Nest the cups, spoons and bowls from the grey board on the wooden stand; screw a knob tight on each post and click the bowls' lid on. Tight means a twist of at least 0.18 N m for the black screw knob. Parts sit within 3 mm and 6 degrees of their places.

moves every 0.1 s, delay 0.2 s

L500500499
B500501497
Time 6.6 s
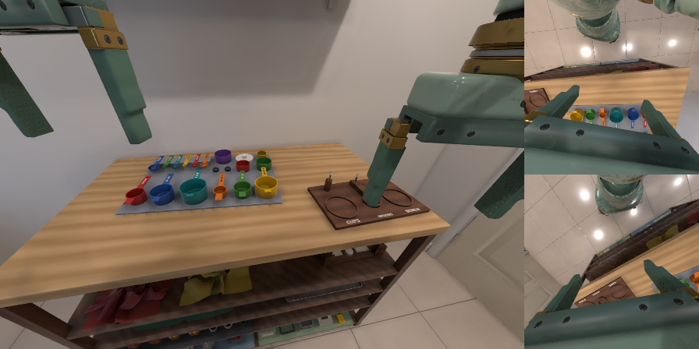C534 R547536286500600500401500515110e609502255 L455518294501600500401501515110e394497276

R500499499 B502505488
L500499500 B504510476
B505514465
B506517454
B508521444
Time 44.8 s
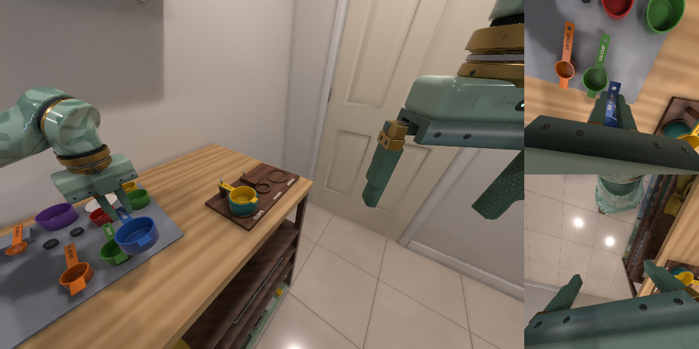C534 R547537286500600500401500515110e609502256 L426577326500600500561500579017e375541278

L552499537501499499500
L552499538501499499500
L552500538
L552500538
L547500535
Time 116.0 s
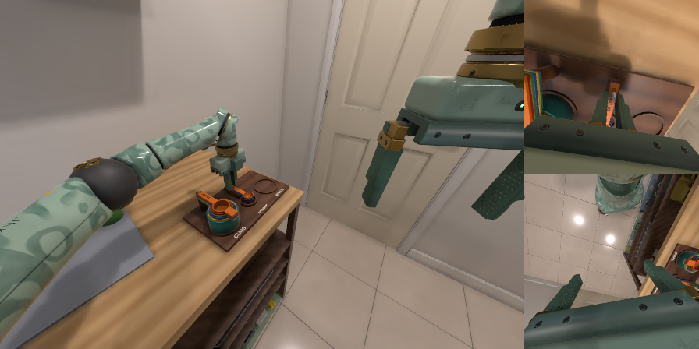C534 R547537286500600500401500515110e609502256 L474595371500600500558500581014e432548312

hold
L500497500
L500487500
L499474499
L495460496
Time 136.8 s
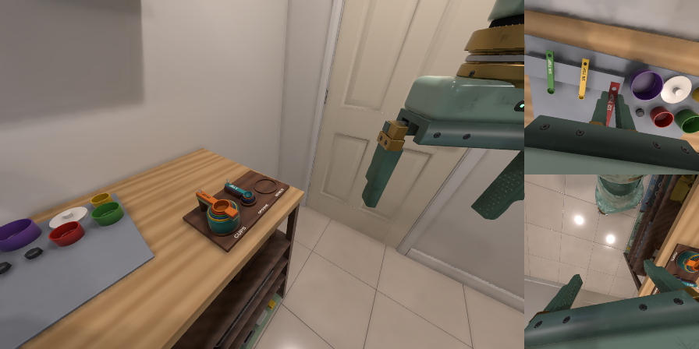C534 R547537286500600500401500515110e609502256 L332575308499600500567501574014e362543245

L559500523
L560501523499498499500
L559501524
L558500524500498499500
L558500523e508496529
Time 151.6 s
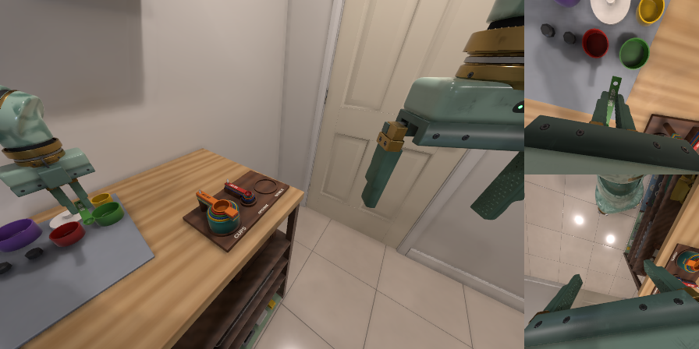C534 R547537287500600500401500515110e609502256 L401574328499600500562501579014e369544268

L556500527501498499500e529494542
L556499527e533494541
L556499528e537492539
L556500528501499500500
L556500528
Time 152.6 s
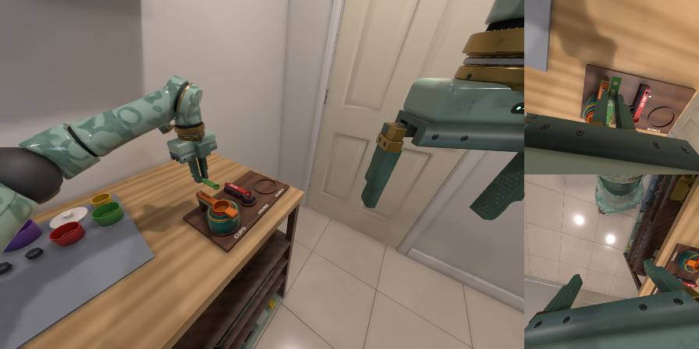C534 R547537287500600500401500515110e609502256 L459575356499600499558501581014e407539305

L536519519
L523522512
L512519507
L504511503
L501504501
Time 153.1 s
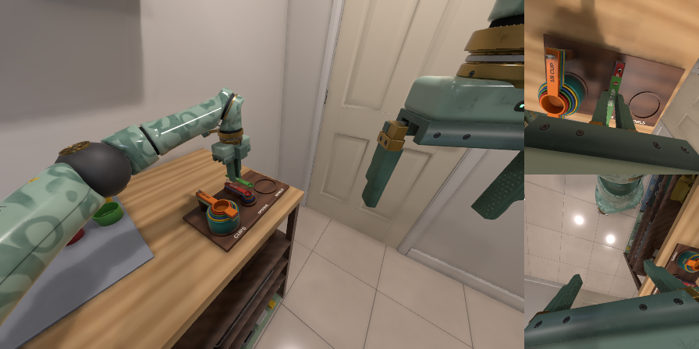C534 R547537286500600500401500515110e609502255 L479583366499600500559500581014e432540311

L499501500
hold
hold
hold
hold
hold
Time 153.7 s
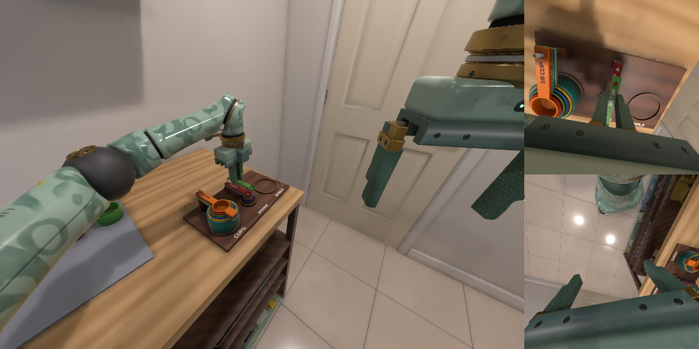C534 R547537286500600500401500515110e609502256 L479585366500600501559500581014e433542312

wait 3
L496500502
L492501504
L491501505
L492501505
L495502503500500500500
L498503501
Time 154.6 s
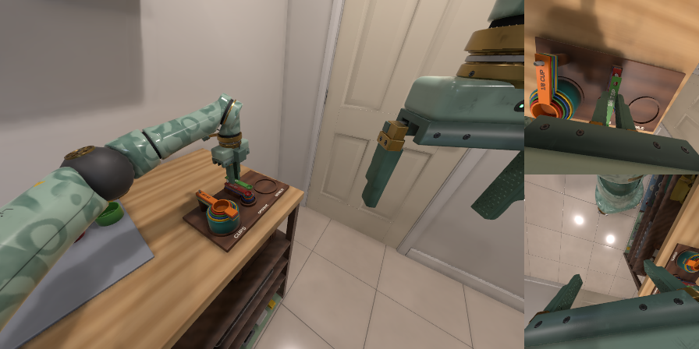C534 R547537286500600500401500515110e609502255 L477586368500600500558500581014e432542312

L500505500
L500507499
L500505499
L500502500
hold
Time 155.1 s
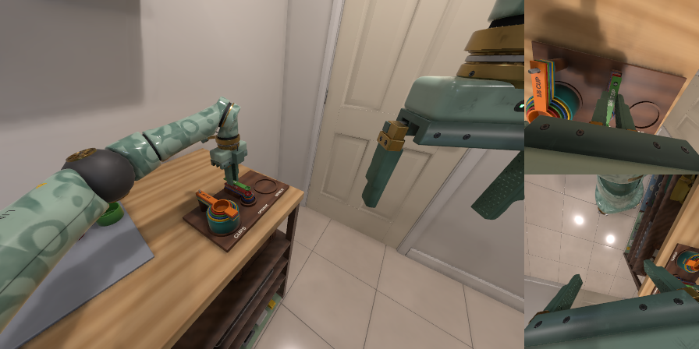C534 R547537286500600500401500515110e609502256 L475589369500600500558500581014e432544312

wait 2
L500500499
L501500499
L501501499
L501502499
L500504500
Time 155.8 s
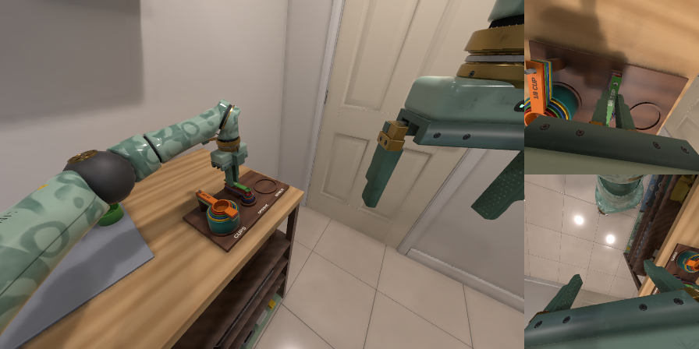C534 R547537286500600500401500515110e609502256 L476589369500600500558500581014e432544312

L500504500
L500504499
L500504499
hold
hold
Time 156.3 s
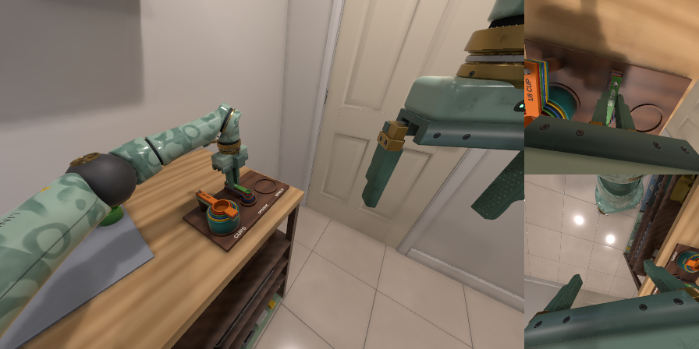C534 R547537286500600500401500515110e609502256 L476592369500600500559500581014e432545312

L500500500500499500516
hold
L500500499
hold
L500497499
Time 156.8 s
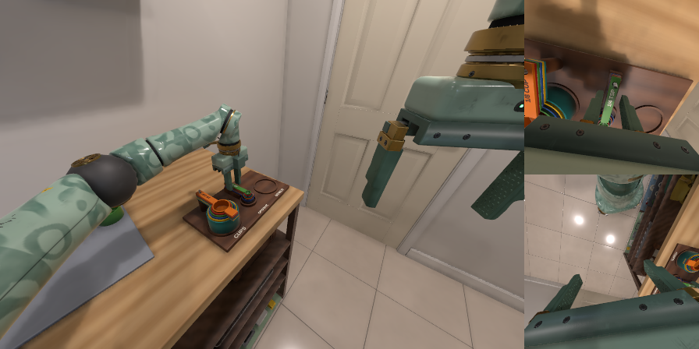C534 R547537286500600500401500515110e609502255 L476592369500600500558500582030e432546312

L500487500
L498474499
L489463494
L477460488
L461474481
L449491476499501500500
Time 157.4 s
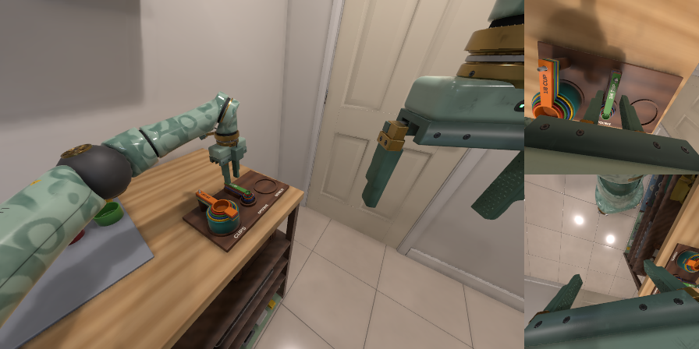C534 R547537286500600500401500515110e609502255 L473580367500600501558500582030e427538311

L444499473
L443500472499501500500e444507475
L443500471499501500500
L442500472499501500500
L442501472499502500500
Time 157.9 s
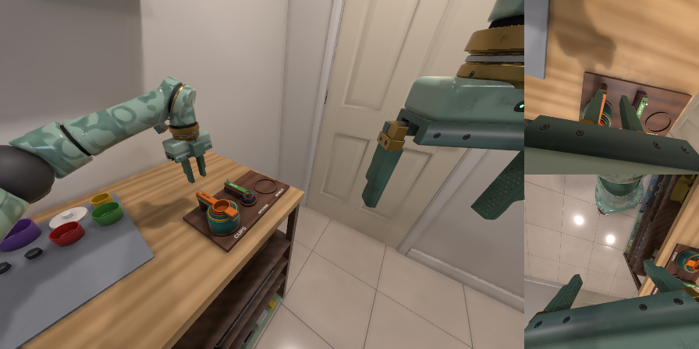C534 R547537287500600500401500515110e609502255 L449576356500600501559499581030e403539302

L443501472
L443501471499502501500
L443500471
L444500472499501500500
L444500473500502500500
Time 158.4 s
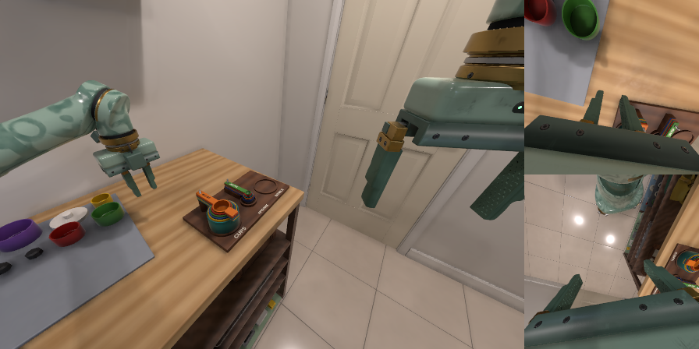C534 R547537287500600500401500515110e609502256 L415577340500600500561500579030e375540279

L443501473
L443501473499501501500
L443500472499502501500
L443500473
L443500473500501500500
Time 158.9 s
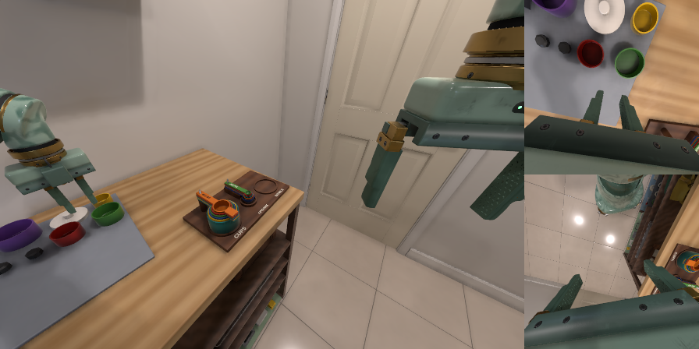C534 R547537287500600500401500515110e609502256 L388577328501600500563499578030e366542261

L443500473500501500500
L444500473500502501500
L443500473
L443500473500501501500
L443501473500501501500e500493484
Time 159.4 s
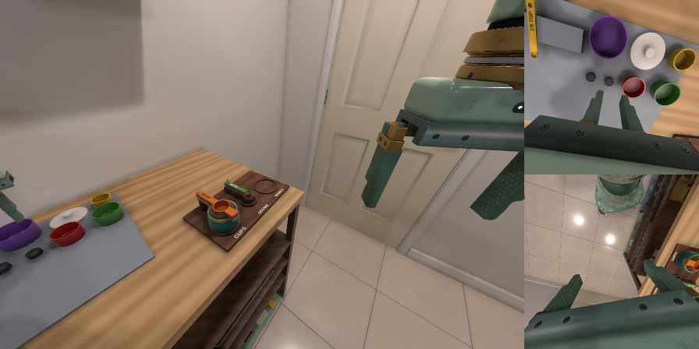C534 R547537287500600500401500515110e609502256 L358577313501600500566499575030e362544244

L444506473500501501500e499491489
L446512474499501501500
L454520479500501501500
L463526483
L474522488
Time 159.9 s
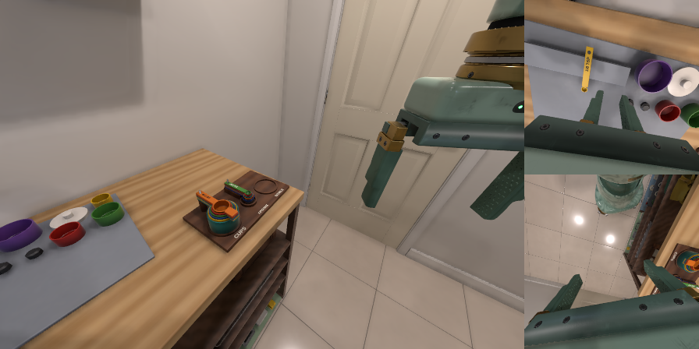C534 R547537287500600500401500515110e609502256 L328580299501600500567499574030e361542237

L483515492
L491507495
L496502498
hold
hold
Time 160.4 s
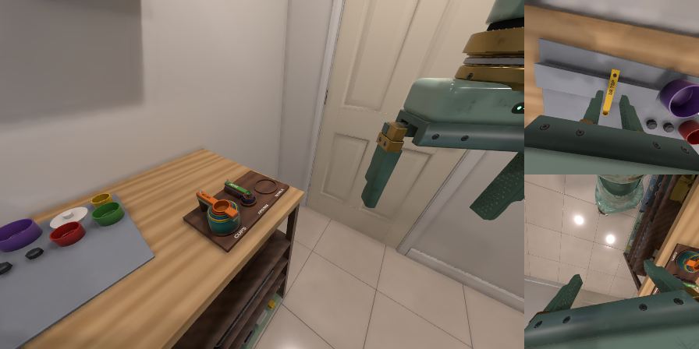C534 R547537287500600500401500515110e609502256 L316590293501600500568500574030e361543238

hold
L497504502
L494509504
L495513505
L497514503
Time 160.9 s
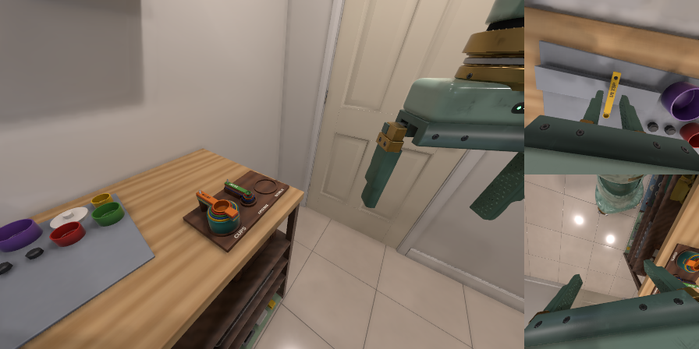C534 R547537287500600500401500515110e609502256 L314592294500600500568500574030e361543240

L499512501
L500508500
L501504500
L500502499
hold
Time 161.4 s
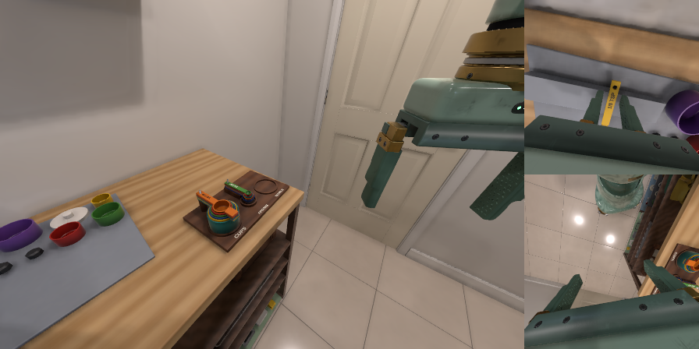C534 R547537287500600500401500515110e609502256 L313598295500600500568500574030e361544241

L500500499
L500500499500500500470
hold
hold
hold
L500498500
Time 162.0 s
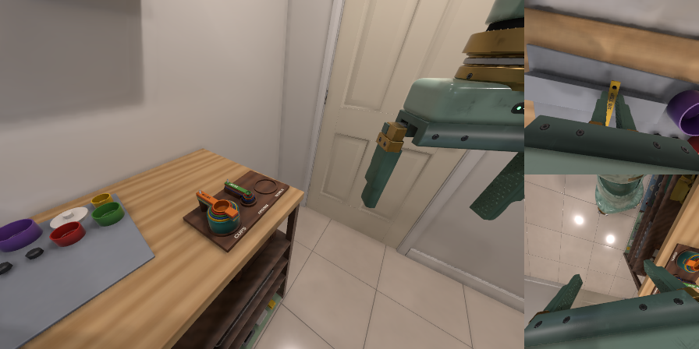C534 R547537287500600500401500515110e609502256 L313598295500600500568500574014e361544240

L501490500
L502482499
L507479494
L511482490e499500484
L509489491
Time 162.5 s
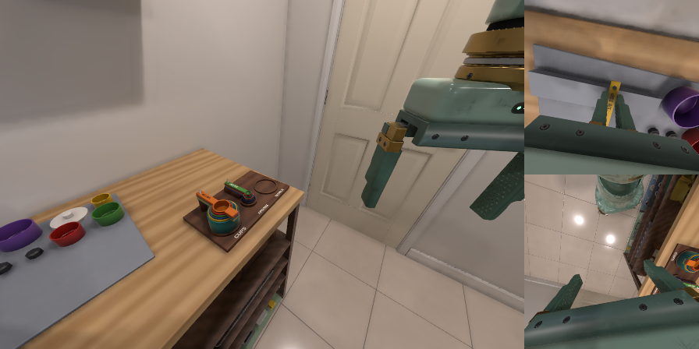C534 R547537287500600500401500515110e609502256 L315592294500600500568500574014e361543238

hold
hold
L501500500
hold
hold
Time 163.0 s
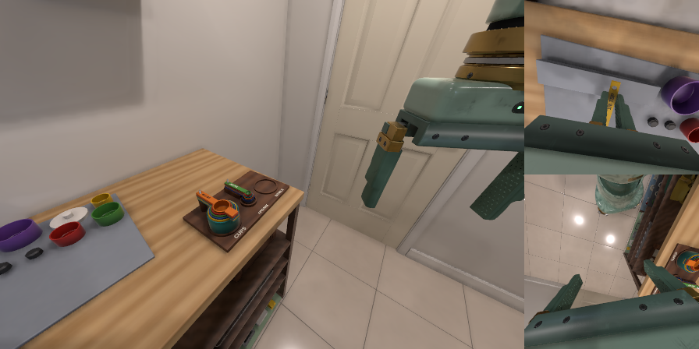C534 R547537287500600500401500515110e609502256 L317589292500600500568500574014e361543235

hold
B503498500
B508495500
B514492499
B518489499
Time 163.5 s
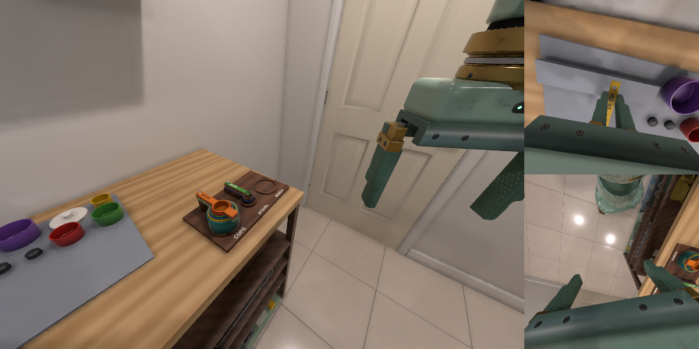C534 R547537287500600500401500515110e610502256 L317589292500600500568500574014e361543235

B522487499
B525485499
B527484499
B526485499
B524486499
